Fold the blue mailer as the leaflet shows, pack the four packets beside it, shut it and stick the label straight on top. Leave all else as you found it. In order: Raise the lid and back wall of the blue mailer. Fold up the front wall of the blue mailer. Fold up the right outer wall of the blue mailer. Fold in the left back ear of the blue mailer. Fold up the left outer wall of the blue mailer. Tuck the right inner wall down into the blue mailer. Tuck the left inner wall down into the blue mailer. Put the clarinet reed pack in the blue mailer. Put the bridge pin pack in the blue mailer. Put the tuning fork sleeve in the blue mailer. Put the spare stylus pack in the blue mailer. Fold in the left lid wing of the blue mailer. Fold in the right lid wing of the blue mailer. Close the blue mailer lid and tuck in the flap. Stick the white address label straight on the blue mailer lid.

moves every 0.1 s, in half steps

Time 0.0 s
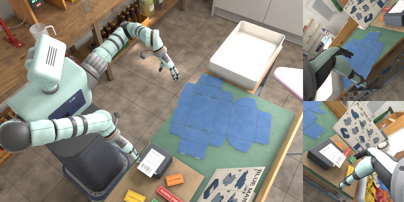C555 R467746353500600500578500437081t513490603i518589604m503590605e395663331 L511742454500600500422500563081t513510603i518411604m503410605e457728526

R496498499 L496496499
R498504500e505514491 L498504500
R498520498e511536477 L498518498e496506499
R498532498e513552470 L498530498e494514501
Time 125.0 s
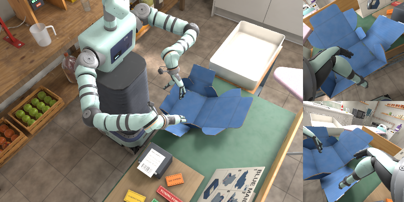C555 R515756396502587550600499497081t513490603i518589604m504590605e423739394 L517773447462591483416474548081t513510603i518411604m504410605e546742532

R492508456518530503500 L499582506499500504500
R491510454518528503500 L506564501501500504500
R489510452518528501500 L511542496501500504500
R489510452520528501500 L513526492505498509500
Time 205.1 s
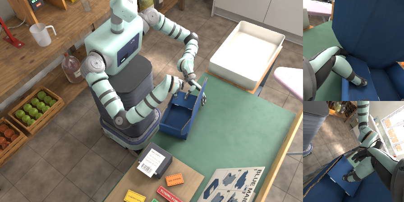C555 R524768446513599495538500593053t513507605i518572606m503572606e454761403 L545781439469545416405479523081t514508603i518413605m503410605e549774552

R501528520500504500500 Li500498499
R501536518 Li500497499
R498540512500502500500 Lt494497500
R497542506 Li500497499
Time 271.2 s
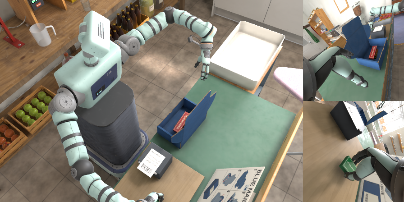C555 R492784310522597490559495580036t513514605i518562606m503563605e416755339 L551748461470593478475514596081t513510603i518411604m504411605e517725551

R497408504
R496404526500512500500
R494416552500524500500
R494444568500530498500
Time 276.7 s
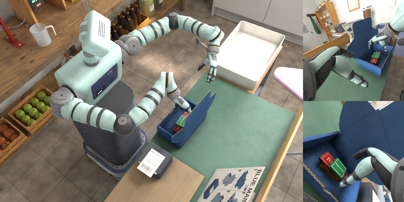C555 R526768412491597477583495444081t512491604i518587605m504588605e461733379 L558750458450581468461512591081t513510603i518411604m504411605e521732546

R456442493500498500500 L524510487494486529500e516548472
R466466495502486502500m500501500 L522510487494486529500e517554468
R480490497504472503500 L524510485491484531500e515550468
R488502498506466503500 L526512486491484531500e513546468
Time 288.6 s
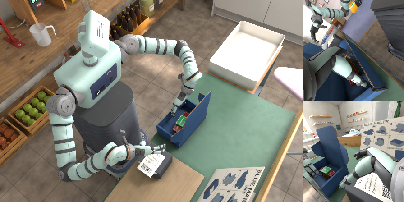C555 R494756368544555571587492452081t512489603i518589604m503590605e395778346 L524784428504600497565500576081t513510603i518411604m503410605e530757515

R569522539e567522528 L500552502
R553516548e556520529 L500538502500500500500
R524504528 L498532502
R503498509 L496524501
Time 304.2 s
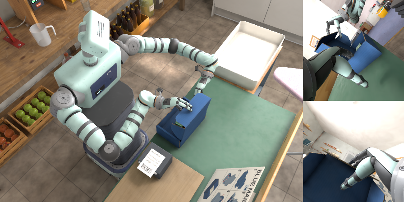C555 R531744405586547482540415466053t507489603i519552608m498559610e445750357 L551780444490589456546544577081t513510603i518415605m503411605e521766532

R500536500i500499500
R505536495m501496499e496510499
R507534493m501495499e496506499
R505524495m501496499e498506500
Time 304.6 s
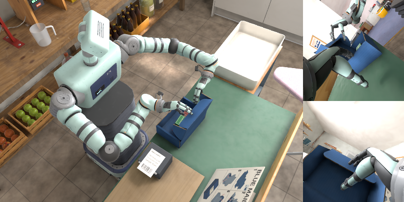C555 R532751405586547482540415466055t507489603i518551608m498562610e444753358 L551780444490589456546544577081t513510603i518415605m503411605e521766532

R500506498503500505500
R491482505510500512500m500498500
R484462510519500521500
R484458510522500526500m500499500e511488510 Li500511502
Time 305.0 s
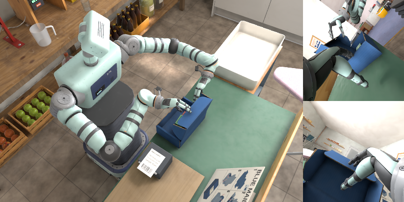C555 R530746406581558487549423459054t507490603i518551608m498562610e445753358 L551780444490589456546544577081t513510603i518415605m503411605e521766532

R489460508522500528500e514486512
R493462505522500528500e516486515
R496464501522502526500e518484515
R498464500522502526500
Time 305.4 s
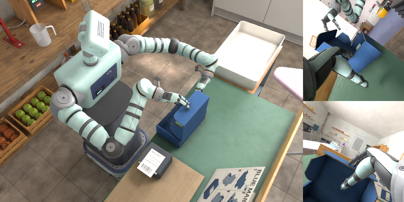C555 R528739408567574498562443447054t507490603i519551608m498562610e448749361 L551780444490589456546544577081t513510603i518415605m503411605e521766532

R498464500522500526500
R498462498520500525500
R501462496520500525500
R503462496522500526500
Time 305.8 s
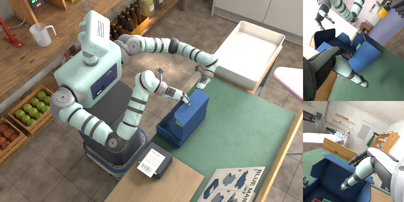C555 R528732408551585512572466439054t507490603i519551608m498561610e452744365 L551780444490589456546544577081t513510603i518415605m503411605e521766532

R505466497522500526500t500501500
R513476492518498525500
R524490489517496525500
R534502487516494527500
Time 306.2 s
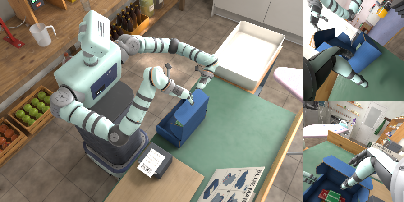C555 R532728407532591526578491438053t507491603i519551608m498561610e456737369 L551780444490589456546544577081t513510603i518415605m503411605e521766532

R541512484516492529500
R545518485514492528500
R543518486513492524500e516466529
R524510491508494513500e508474515
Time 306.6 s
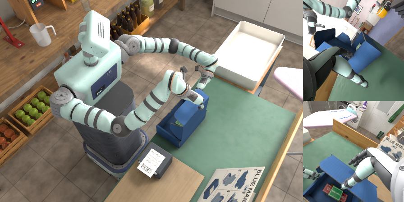C555 R541732404510592537581514443053t507491603i519551608m498561610e459730375 L551780444490589456546544577081t513510603i518414605m503411605e521766532

R505502495
hold
hold
R498504500t503512502i500509499m504504496
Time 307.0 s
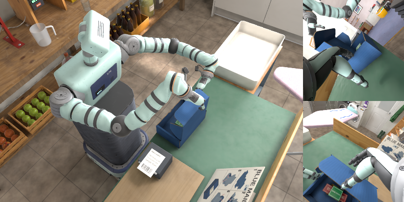C555 R541733404510592537581514444053t507491603i519551608m498561610e459729375 L551780444490589456546544577081t513510603i518414605m503411605e521766532

R498512500500502500500t505518502i499517498m504510496e497504493
R496514499i499518498m503508496e496502489
R494512499t503509500m502505498e494502489
R496506499
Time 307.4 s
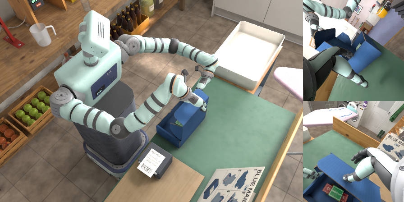C555 R541736404511592537581514443049t512508605i518569606m503569605e458730373 L551780444490589456547544577081t513510603i518415605m503411605e521766532

hold
hold
Li500512502
R498498500502502498500
hold
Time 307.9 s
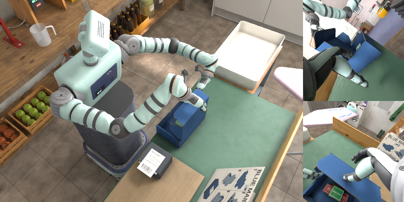C555 R541736404511592538580514442048t512509604i518570606m503570605e458730373 L551780444490589456546544577081t513510603i518415605m503411605e521766532

R498498500500500500500
hold
R496502501
R487520508498498500500
R480538515496498501500
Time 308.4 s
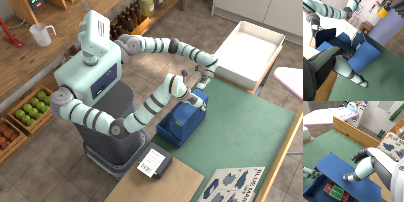C555 R540738405511592537581514443049t513508604i518570606m503570605e458731372 L551780444490589456547544577081t513510603i518415605m503411605e521766532

R474544522492496501500
R470544528488492500500
R467540531482490497500
R467538531479490493500t499501500
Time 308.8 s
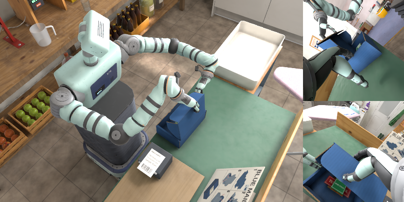C555 R534748411510595529584507446049t513508604i518570606m503570605e456738370 L551780444490589456546544577081t513510603i518415605m503411605e521766532

R467538531477492490500
R469538530475492488500i500499500
R474534526474492484500
R476532523476494482500
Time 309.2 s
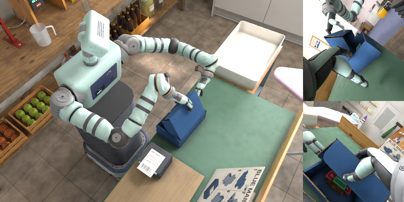C555 R528756417519598511586488451052t513507604i518573605m503571605e455744369 L551780444490589456547544577081t513510603i518415605m503411605e521766532

R479530519477496480500t499506500
R481528517479496481500t500509500i500496500
R488516510486498488500
Ri500495500m501498500
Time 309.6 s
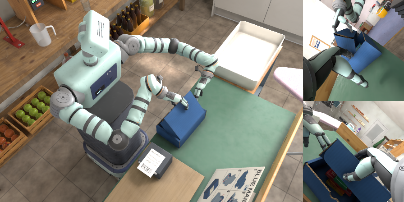C555 R524761420533595497585469456049t513510605i517572605m503571605e454749369 L551780444490589456546544577081t513510603i517415605m503411605e521766532

R500502500m501497500
hold
Rt500505499m500497500
R500500500500500500500m500498500
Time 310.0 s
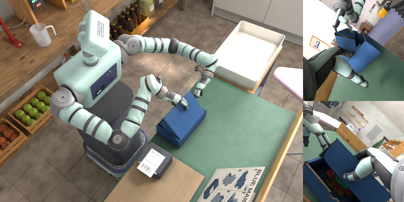C555 R524761420533594497585469456047t513511605i517572605m504571605e454749370 L551780444490589456547544577081t513510603i518415605m503411605e521766532

R495510505493498493500t499503500i500497500m500499500
R491520509486498486500t499501500i501498500
R488526510484498483500i501499500
R489528508486498484500t499500500m499500500
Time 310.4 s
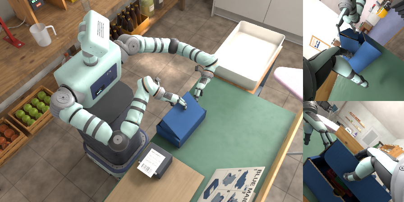C555 R523765421541590489582458460048t513510605i518572605m503570605e453752370 L551780444490589456546544577081t513510603i517415605m503411605e521766532

R491530507492500487500i500499500m500501500
R493528505495500491500i500499500
R496518501497500495500t500504500i500497500m501498500
Rt500507499i500495500m500497500
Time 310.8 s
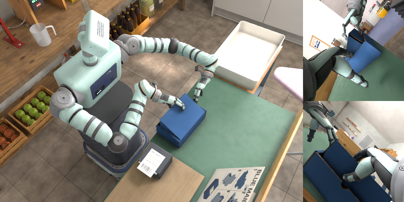C555 R521770422548586485578450463051t513508605i518573605m503572605e451756370 L551780444490589456546544577081t513510603i517415605m503411605e521766532

hold
hold
Rm500497500
Rm500498500
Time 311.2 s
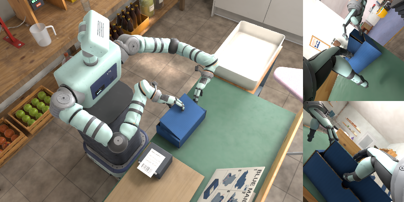C555 R521770422548586485578450463048t514510604i518571605m503571605e451756370 L551780444490589456546544577081t513510603i517415605m503411605e521766532

R500498500501500504500t499504500i500497500
R497494504508500517500t499502500i500498500m500499500e507492505
R495488509514500528500t499501500i500499500
R492484513516500531500 Li501511502
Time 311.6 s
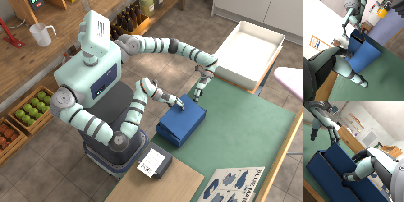C555 R521770424538592490583461461048t513511604i518572605m503572605e453755371 L551780444490589456547544577081t513510603i518415605m503411605e521766532

R490488511516500531500t500501500e512484514
R493494509513498532500t500498500i500498500e512468504
R493500505513500532500m501497500e512462500
R493502503516500531500i500498500m501496500
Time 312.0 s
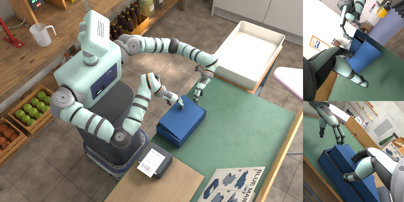C555 R518769426515599500590487458048t513510604i518570605m503572605e455749373 L551780444490589456546544577081t513510603i518415605m503411605e521766532

R495506503516500531500e506470499
R495516503516500531500m500496500e506470499
R498522502514500526500e504490503
R498516500508500515500
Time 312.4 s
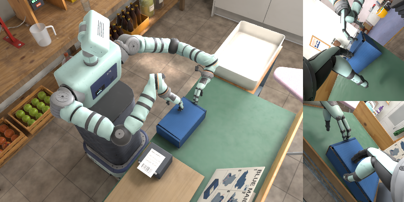C555 R517772427492599511590512458047t513510604i518569605m504569605e457745373 L551780444490589456546544577081t513510603i518414605m503411605e521766532

R498508500i500501500 L498504500
hold
R496490497 L499494504504498499500i500511503
R494458489499494496500m500501500 L506460517504496499500
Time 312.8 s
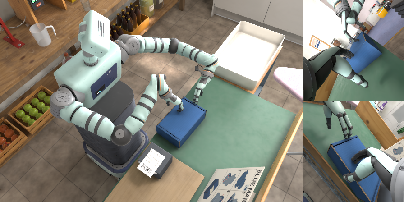C555 R517773427490599512590514458047t513509604i518570605m504568605e457744373 L551780444490589456546543578081t513510603i518417606m503411605e521766532

R487434478495488491500 L510432526506492501500
R479432464490482484500m500502500 L503432519514482504500i500492498
R474440456489476480500e473502453 L495444507517474507500i500487497
R473444449489474478500e467514453 L493450503519472509500i500488497
